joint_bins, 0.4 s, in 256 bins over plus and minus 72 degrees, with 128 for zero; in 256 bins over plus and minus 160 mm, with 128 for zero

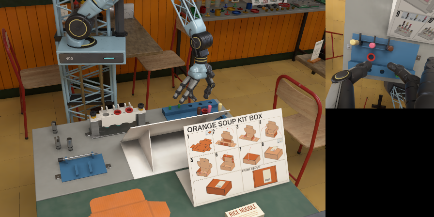R joints -86 43 -31 104 27 34 111, 401 599 916, 14 5 -99, 35 -94 1, 42, tips 0 -34 176, 30 123 158, 0 31 178, -30 124 157. Torso joints 527. Base. Camera 1815 248 1786, -83 10 -55, 9 99 3

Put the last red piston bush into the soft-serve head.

128 137 132 122 131 123 130 70 128 128 128 128 128 128 128 128 128 128 128 128 128 128 128 128
